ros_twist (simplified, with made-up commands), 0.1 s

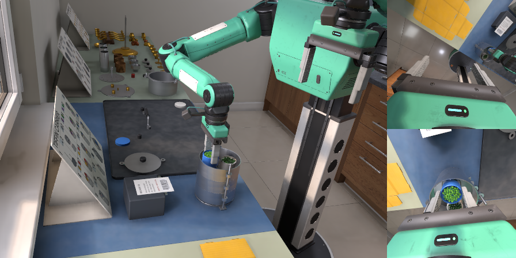R 497 -12 922, -1 1 -100, -32 -95 0, 52. L 532 333 1286, 0 -1 -100, 0 -100 1, 110. Base. Camera 1168 691 1504, -57 -68 -46, -80 60 10

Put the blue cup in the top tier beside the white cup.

right_twist: {linear: {x: 0.001, y: 0.005, z: -0.076}, angular: {x: 0.00, y: 0.00, z: 0.00}}
right_gripper: {position: 0.042}
left_twist: {linear: {x: 0.000, y: 0.000, z: 0.000}, angular: {x: 0.00, y: 0.00, z: 0.00}}
left_gripper: {position: 0.110}
cmd_vel: {linear: {x: 0.000, y: 0.000}, angular: {z: 0.00}}
